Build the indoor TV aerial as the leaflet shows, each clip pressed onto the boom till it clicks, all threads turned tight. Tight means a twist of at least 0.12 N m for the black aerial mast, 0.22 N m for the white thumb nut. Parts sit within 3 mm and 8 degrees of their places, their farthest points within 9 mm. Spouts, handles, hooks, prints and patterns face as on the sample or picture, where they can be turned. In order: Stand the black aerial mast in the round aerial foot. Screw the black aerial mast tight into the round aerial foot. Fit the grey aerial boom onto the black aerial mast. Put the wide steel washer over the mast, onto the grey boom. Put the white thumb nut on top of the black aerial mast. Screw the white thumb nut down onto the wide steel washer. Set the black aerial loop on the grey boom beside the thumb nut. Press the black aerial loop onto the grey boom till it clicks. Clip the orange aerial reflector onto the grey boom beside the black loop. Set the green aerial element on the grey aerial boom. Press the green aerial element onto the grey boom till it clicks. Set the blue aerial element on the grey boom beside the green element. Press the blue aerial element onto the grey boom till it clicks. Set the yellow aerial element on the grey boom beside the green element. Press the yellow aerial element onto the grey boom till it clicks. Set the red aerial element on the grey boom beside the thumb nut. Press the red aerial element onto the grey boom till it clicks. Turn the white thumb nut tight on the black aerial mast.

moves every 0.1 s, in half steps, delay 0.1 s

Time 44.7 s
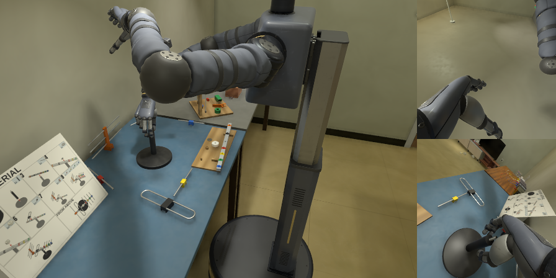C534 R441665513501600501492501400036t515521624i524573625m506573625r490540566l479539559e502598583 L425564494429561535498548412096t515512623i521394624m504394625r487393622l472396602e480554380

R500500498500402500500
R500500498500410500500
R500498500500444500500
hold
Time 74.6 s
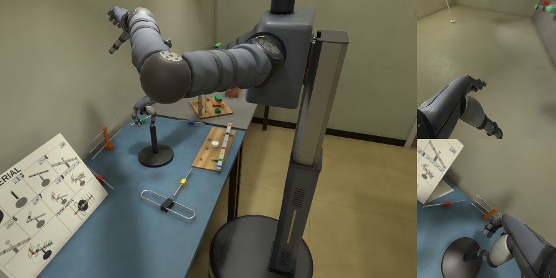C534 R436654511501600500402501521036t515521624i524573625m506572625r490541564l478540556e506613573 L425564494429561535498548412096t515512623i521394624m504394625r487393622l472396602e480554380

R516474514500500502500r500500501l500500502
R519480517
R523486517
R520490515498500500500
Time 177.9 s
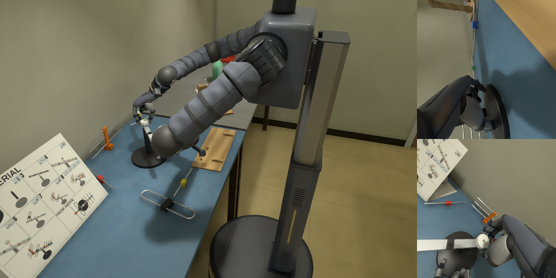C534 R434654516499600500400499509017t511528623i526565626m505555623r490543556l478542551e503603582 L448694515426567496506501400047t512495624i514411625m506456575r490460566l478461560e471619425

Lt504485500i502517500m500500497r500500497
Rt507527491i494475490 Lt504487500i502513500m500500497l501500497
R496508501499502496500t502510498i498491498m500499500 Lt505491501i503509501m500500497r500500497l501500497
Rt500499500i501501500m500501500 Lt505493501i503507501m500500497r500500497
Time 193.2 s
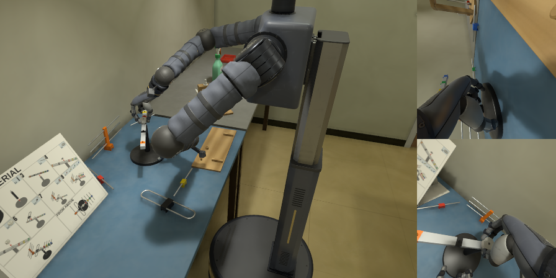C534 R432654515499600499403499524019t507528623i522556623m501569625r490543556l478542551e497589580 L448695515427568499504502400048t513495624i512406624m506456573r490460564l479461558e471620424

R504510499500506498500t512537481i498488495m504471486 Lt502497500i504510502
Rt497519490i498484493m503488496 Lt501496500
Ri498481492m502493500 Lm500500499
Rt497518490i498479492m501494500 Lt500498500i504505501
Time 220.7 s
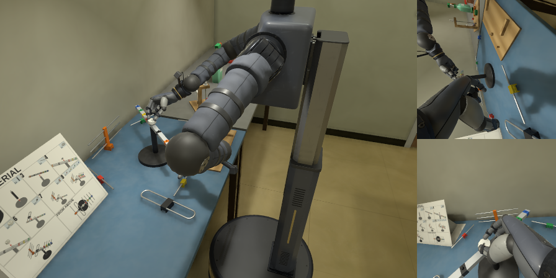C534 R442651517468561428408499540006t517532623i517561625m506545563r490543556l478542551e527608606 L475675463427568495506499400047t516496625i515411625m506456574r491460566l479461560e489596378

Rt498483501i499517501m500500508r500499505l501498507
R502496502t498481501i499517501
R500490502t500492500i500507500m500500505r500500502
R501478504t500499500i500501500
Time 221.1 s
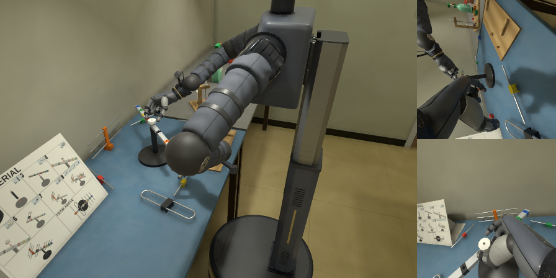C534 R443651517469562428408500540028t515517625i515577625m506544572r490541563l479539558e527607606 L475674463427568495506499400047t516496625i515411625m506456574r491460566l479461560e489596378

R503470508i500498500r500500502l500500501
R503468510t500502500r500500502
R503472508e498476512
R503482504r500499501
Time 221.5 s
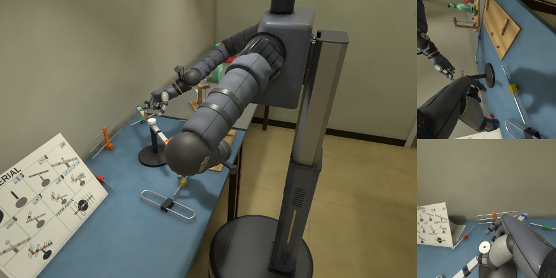C534 R443645519469562428408500540029t515516624i515577625m506544575r490541565l478539560e527604608 L475674463427568495506499400047t516496625i515411625m506456574r491460566l479461560e489596378

hold
hold
hold
hold
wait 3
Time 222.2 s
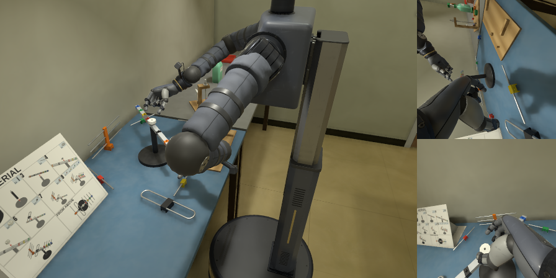C534 R443643519469562428408500540029t515517624i515577625m506544575r490540566l478539560e526602609 L475675463427568495506499400047t516496625i515411625m506456574r491460566l479461560e489596378

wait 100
R509498521509502503500 L502510486502508500500
R519496544519506505500 L501520469502518500500
R529492560527510508500 L502528457500526500500
R535492570532510509500e533476529 L497530452500530500500
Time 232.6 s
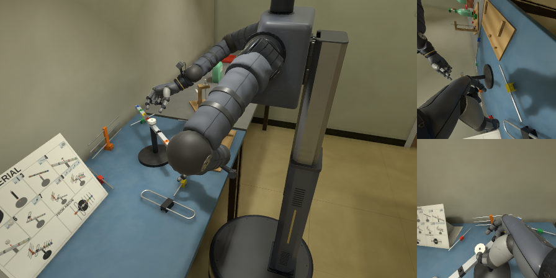C534 R445643524466566433409496542029t515517624i515577625m506544575r490540566l478539560e529601612 L475677460427568500500500400047t516496625i515411625m506456574r491460566l479461560e491593375

R535494574534510509500e535472531 L492526445500534500500
R531494572533510507500 L487520441500534500500
R528494563531510507500 L483514442500532500500
R524496555527508506500 L480508446500530500500
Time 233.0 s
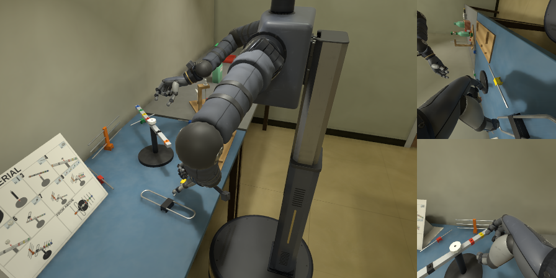C534 R452642540457577453414479546029t515517624i515577625m506544575r490540566l478539560e537596618 L474682449429568517476500403047t516496625i515411625m506456574r491460566l479461560e496584369

R521498543521506505500 L480502450500528500500
R515498534515506504500e518490511 L481500456502526498500
R509498521509504503500 L485500466502522498500
L488500475500516500500
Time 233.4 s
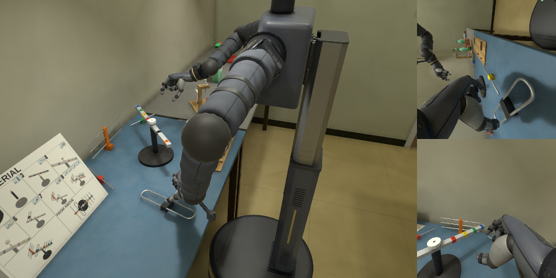C534 R456641551451582469417468546029t515517624i515577625m506544575r490540566l478539560e542594621 L470683439434568532456500410047t516496625i515411625m506456574r491460566l479461560e499578367

R500502500502500500500 L494500485500510500500
hold
R500500500
hold
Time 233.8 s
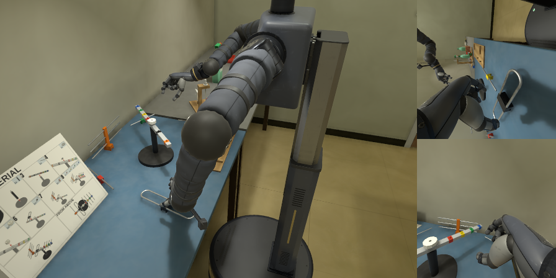C534 R457641551451582471417467546029t515517624i515577625m506544575r490540566l478539560e543594621 L468683435437568537449500414047t516496625i515411625m506456574r491460566l479461560e499577367

hold
hold
hold
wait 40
L495520505
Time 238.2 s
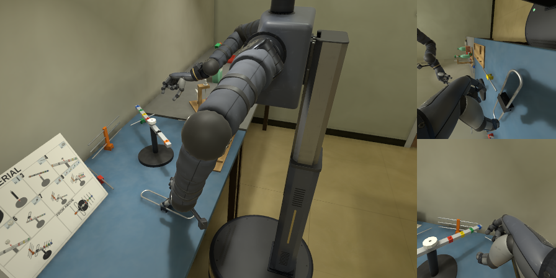C534 R456641552451582471417467546029t515517624i515577625m506544575r490540566l478539560e543594621 L468683435437568537449500414047t516496625i515411625m506456574r491460566l479461560e499577367

L487538510
L485542510
L487538508t500497500i500505500
L489532506i500506500
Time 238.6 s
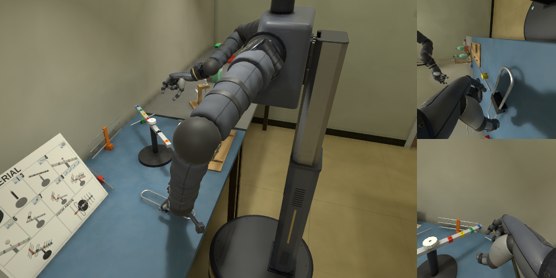C534 R456641552451582471417467546029t515517624i515577625m506544575r490540566l478539560e543594621 L466690437437568537449500414047t516496625i515411625m506456574r491460566l479461560e495582370

L491524505t499497500i500506500
L494514503t499497500i500506500
Lt500497500i500505500
Lt500497500i500505500
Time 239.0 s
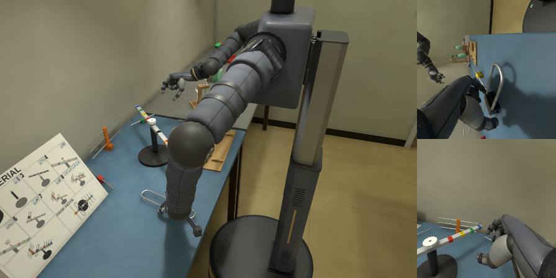C534 R457641552451582471417467546029t515517624i515577625m506544575r490540566l478539560e543594621 L464695438437568537449500414040t515492625i515419625m506456574r491460566l479461560e491587373

Lt500497500i500505500
Lt500497500i500505500
Lt500497500i500505500
Lt500496500i500505500
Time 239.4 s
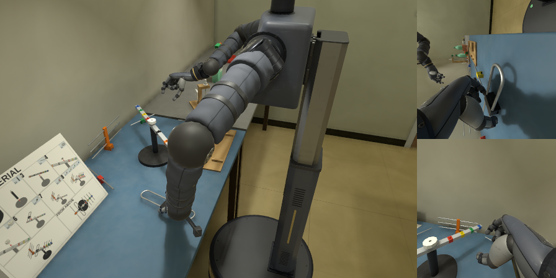C534 R457641552451582471417467546029t515517624i515577625m506544575r490540566l478539560e543594621 L464695438437568537449500414033t515489625i515424625m506456574r491460566l479461560e491587373

Lt500496500i500504500
Lt500495500i500504500
Li500504499r500500499l500500499
L500496500t501488499i501512498m500500497r500500497l500500497
L500480500500498500500t501481496i502519495
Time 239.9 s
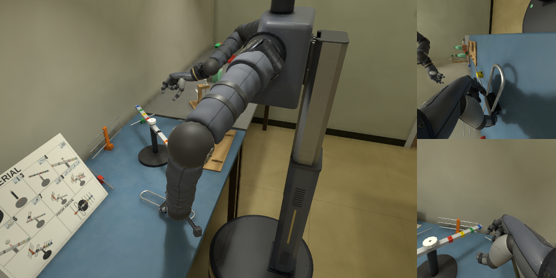C534 R456641552451582471417467546029t515517624i515577625m506544575r490540566l478539560e543594621 L464695438437568537449500414029t515486625i515427625m506457574r491460566l479461559e491587373

L501460504500496500500t501480496i502519495m500500497r500500497
L495440521500486500500t501478496i502521495m500500497r500500497l501500498
L487428536500474500500i503521495m500500497l501499498
L488434538500472500500m500500497r499500497l501500498
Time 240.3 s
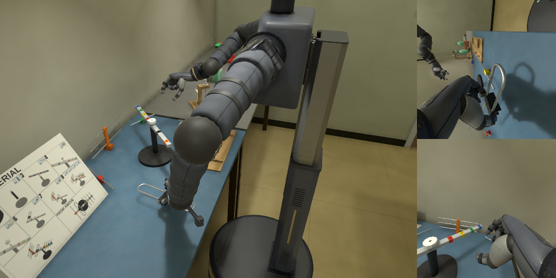C534 R456641551451582471417467546029t515517624i515577625m506544575r490540566l478539560e543594621 L463685441434568532456500410028t515485624i514428625m506456570r491460562l479461556e495582369

L487444536500476500500m500500497r499500497l500500498
L485450535500480500500
L485452535500480500500m500500497r500499497l500500498
L485454537502480500500
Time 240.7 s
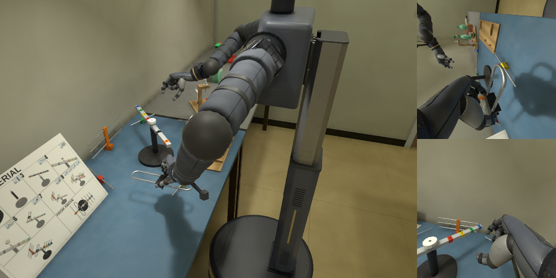C534 R456641552451582471417467546029t515517624i515577625m506544575r490540566l478539560e543594621 L460673448430568520472500404028t515485624i516429625m506456567r490460559l479460554e500578367

L485454537502480502500m500500497l500499498
L481454537500478502500
L477450546500474500500t502478496m500499498r500499499
L472442557500470500500
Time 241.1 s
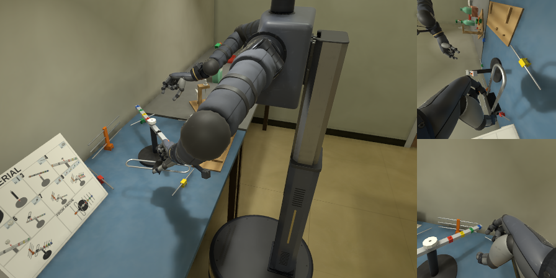C534 R457641552451582471417467546029t515517624i515577625m506544575r490540566l478539560e543594621 L456663456427568509488501401028t515485624i516429625m506456563r490459557l478459552e499577367

L469440565498468500500r500499499l500499499
L467440574498466498500
L468448584500464498500
L473458591500462500500r499498499e394550605
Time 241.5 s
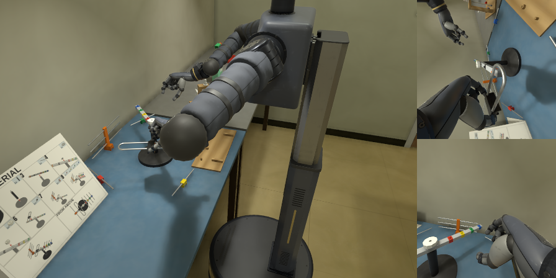C534 R457641551451582471417467546029t515517624i515577625m506544575r490540566l478539560e543594621 L449650470427568491512500401028t515485624i516429625m506455563r490458556l478458551e488583374

L484472595500462500500
L495488600498464500500
L510506594498466500500
L520518580500470500500e466562635
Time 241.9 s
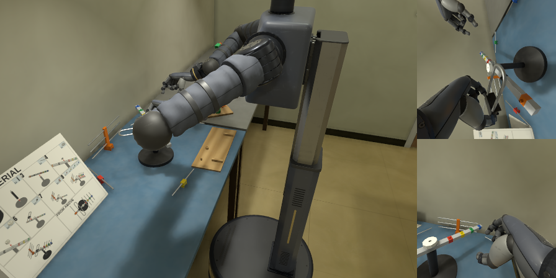C534 R456641552451582471417467546029t515517624i515577625m506544575r490540566l478539560e543594621 L446645490433569472538500408028t515485624i516429625m506455563r490457556l478458551e467596401

L521522560500480500500
L518522542500490502500
L511516523500496502500
L505506507
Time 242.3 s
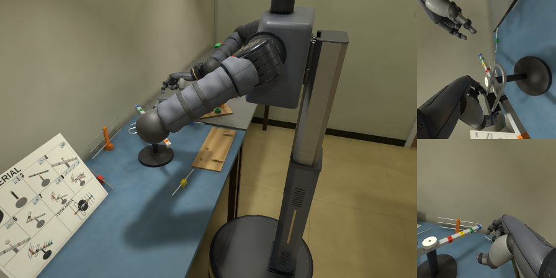C534 R457641552451582471417467546029t515517624i515577625m506544575r490540566l478539560e543594621 L451650502437568464550500413028t515485624i516429625m506455563r490457556l478458551e463606423

hold
L500500500
hold
L500506500502500498500
L500512498504500497500
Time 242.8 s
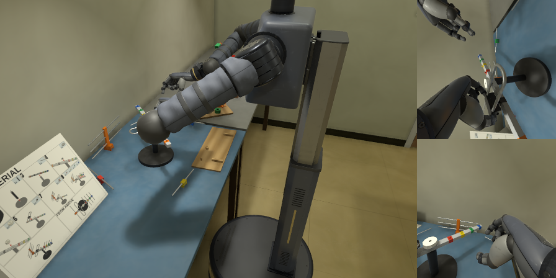C534 R456641552451582471417467546029t515517624i515577625m506544575r490540566l478539560e543594621 L451650502437568464550500413028t515485624i516429625m506455563r490457556l478458551e463608425

L500514498504500499500
L502512500
L502510500
L500510500
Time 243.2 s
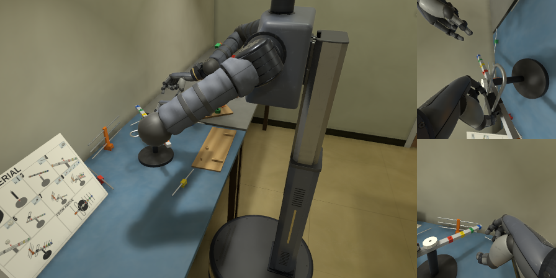C534 R456641551451582471417467546029t515517624i515577625m506544575r490540566l478539560e543594621 L451653502437570465550501413028t515485624i516429625m506455563r490457556l478458551e464609424

L500508500
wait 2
L500500500t503480497i502519495
L500502500t501491499i501509498
Lt500501500i500499500
Lt500502500i500498500
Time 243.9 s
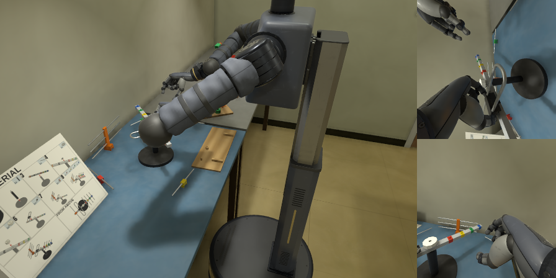C534 R457641552451582471417467546029t515517624i515577625m506544575r490540566l478539560e543594621 L451655502437569465550501413029t515486624i515428625m506455563r490457556l478458551e464609423

L504492497t500503500i500497500
L505484493t500503500i500497500
L505478491t500506500i500489500m500501504r500501502l500501501
L507480491500500498500t500503500i500489500m500501506r500502506l501502505
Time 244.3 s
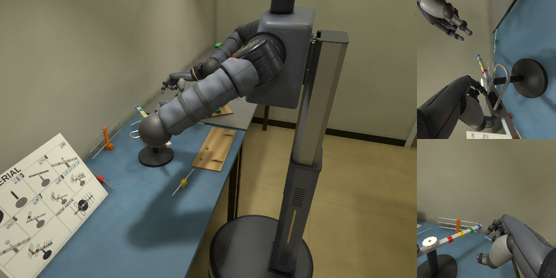C534 R456641552451582471417467546029t515517624i515577625m506544575r490540566l478539560e543594621 L452653501437570465550501413034t514489624i515424626m506455563r490457556l478458551e464609423

L513486480497500496500t501501500i500492500m500500507r500502504l500501504
L520492469493500497500i500499500m500500506r501503504l501502504e499490482
L519500467m500500505r500502504l501502503e502492484
L515504476496500499500t500499500m500500504l501501503
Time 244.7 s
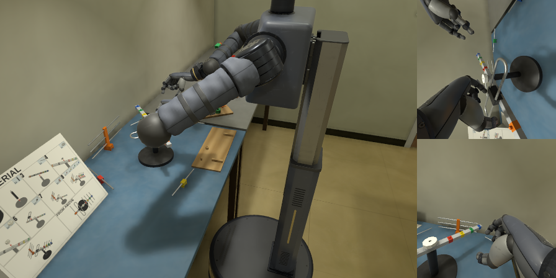C534 R456641552451582471417467546029t515517624i515577625m506544575r490540566l478539560e543594621 L455650496439570463550498413040t515491624i515415626m506456571r490460561l478461556e464607420

L508512485497500496500r500500502
L503522491497500496500r500500502l500500501
L501526494497498496500l500500501
L501532492495498495500i502501500r500500502l500500501
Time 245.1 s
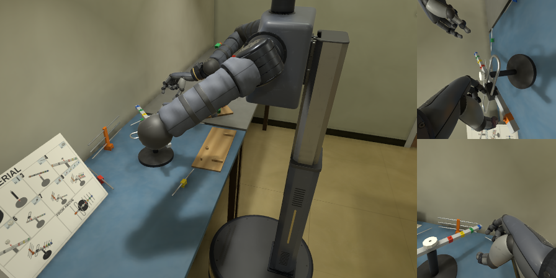C534 R457641552451582471417467546029t515517624i515577625m506544575r490540566l478539560e543594621 L456652494439570463550497413040t515490624i512415625m506456574r490461564l479461558e465607417

L499538490495500493500i503502500r500499501
L498542488493500491500i504503501r500499501
L498542488490500489500i505504501
L497540492
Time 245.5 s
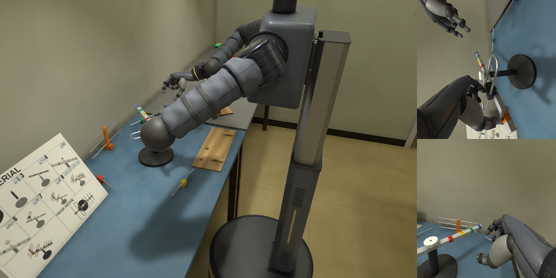C534 R458641551451582471418466546029t515517624i515577625m506544575r490540566l478539560e543594621 L457652493438570464550500413041t515490624i512413624m506456574r490460566l478461559e466608416

L495528497490500489500i506507502
L496514499491500491500i506507502
L494502501491500493500i507508502
L495492505491500495500
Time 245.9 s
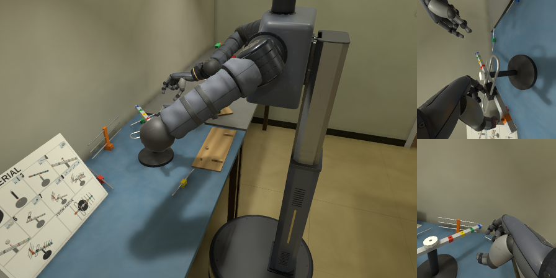C534 R457641551451582471417467546029t515517624i515577625m506544575r490540566l478539560e543594621 L457652494438570464550500413040t515490624i513415625m506456574r490460566l478461559e466608416

L488492516495500497500
L482498529500500500500e490496526
L479504535504500501500i502500500e490496528
L483510533504500501500i500497500
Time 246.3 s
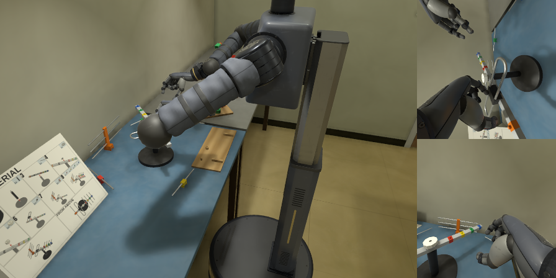C534 R457641551451582471417467546029t515517624i515577625m506544575r490540566l478539560e543594621 L454651498438569464550500414036t515490624i519423626m506456574r490460566l478461559e464608420

L489520520i500494500
L495526507t500496500i498503500
L498518500t500495500i497499499
Lt500494500i497498499
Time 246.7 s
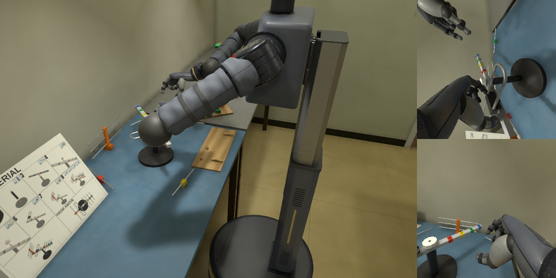C534 R456641552451582471417467546029t515517624i515577625m506544575r490540566l478539560e543594621 L451654501438570465550501414034t515489624i517423626m506456574r490460566l478461559e464609423

L502502500t500495500
Lt500495500
Lt500496500
Lt500496500
Lt500497499i500504500
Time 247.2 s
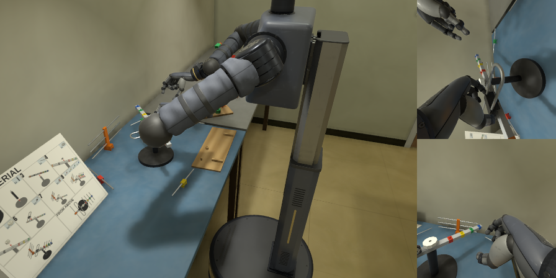C534 R456641552451582471417467546029t515517624i515577625m506544575r490540566l478539560e543594621 L452655501438570465550501414030t515483625i515419625m506456574r490460566l478461559e464609423

Lt501491499i501510500m500500498r500500498l501499499
L500498500t501484497i502517498m500500497r500500497l501499497
L498496500t501481496i502518497m500500497
L498496500m500500497r500500497
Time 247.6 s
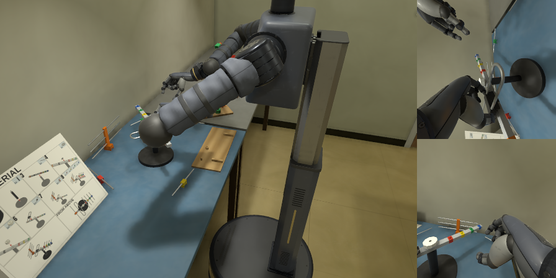C534 R456641552451582471417467546029t515517624i515577625m506544575r490540566l478539560e543594621 L452655501438570465550501414026t515480624i516423625m506456572r490460564l479460557e464609423

L500496500t501479495i501520496m500500497r500500497l500500498
Lm500500497l500500498
Lm500500497r500500497l500500498
Lm500500497r500500497l500499498
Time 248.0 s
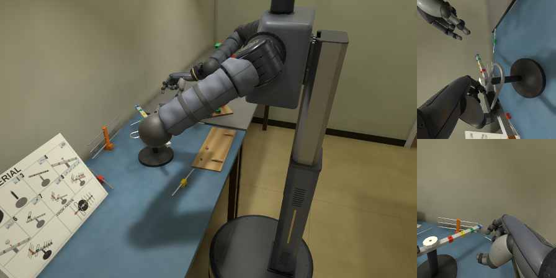C534 R456641552451582471417467546029t515517624i515577625m506544575r490540566l478539560e543594621 L451654501438570465550501413025t516480624i515423625m506456568r490460561l479460555e464609423

hold
L502496500i502520496m500500497r500499497l500499498
hold
hold
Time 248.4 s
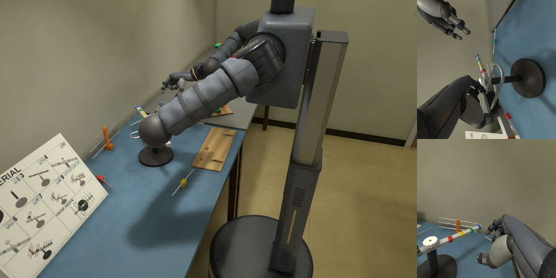C534 R456641552451582471417467546029t515517624i515577625m506544575r490540566l478539560e543594621 L452654501438570465550501413025t515480624i515423625m506456565r490459558l478459552e464609423

Lm500499498r499499499l500499499
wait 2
L502500500t500490499i501510499m500500501
Lt501500500i500501500m500501501r501500500l500501500
L502502500t500501500i500498500
L500498502t500502500i500497500
L500482502t500502500i500496500
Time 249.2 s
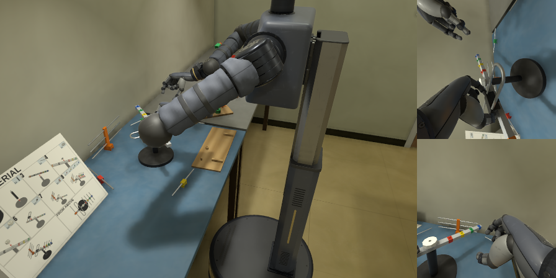C534 R456641552451582471417467546029t515517624i515577625m506544575r490540566l478539560e543594621 L452654501438570465550501414028t516482625i515422625m506456563r490458556l478459551e464609423

L498464502502500500500t500507500i500494500m500500503r500501502l501500501
L494448501506498497500t499508500i500496500m500500506r500503503l501501504
L486436502511496494500t499506500m500500506r499501506l500501503e486470490
L471426508519494491500m500500506l500501505e485464484
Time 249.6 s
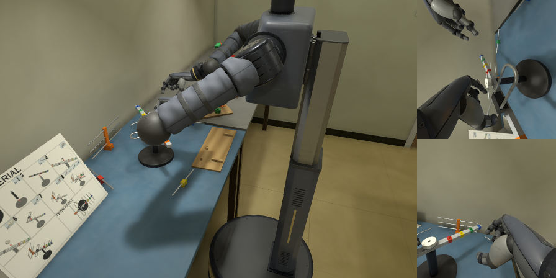C534 R456641552451582471417467546029t515517624i515577625m506544575r490540566l478539560e543594621 L451648502438571466551503414037t516488625i515417625m506456566r491460558l478459553e463607422

L457424512525492488500m500500505r500500503l500501504e489464479
L454430515525492488500r500500502l501501504e489464479
L457440512523494491500t500499500m500500502r500500502
L465454511519494493500m500500501r500500502
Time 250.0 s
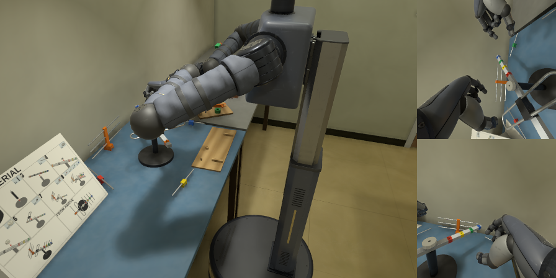C534 R456641552451582471417467546029t515517624i515577625m506544575r490540566l478539560e543594621 L444632504446580475556512418040t515491625i515416625m506456573r490460563l478461558e460599419

L475466506513496494500r500500502l500500501
L486482504
L496494501502500500500r500499501
hold
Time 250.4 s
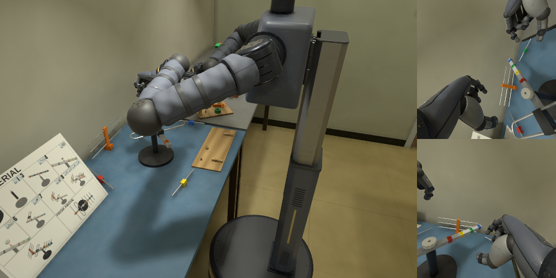C534 R456641552451582471417467546029t515517624i515577625m506544575r490540566l478539560e543594621 L438625506450585482559518421039t515490625i515416625m506456574r490460565l479461559e460596417

hold
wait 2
L500502500
hold
L500502500
